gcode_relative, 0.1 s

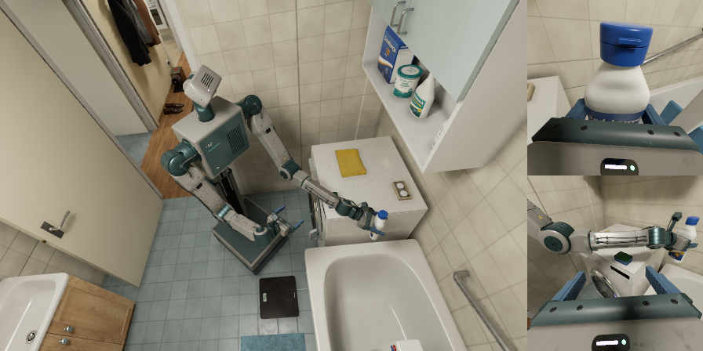R 533 1 224, 2 94 -34, 100 -2 0, 110. L 881 278 110, 90 31 -31, 33 -94 0, 79. Camera 959 -436 1305, -51 38 -77, 72 67 -14

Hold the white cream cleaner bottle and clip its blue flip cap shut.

T2 G91 G1 X-6.1 Y18.8 Z11.1 A-0.1 B0.1 C2.0 S68.6
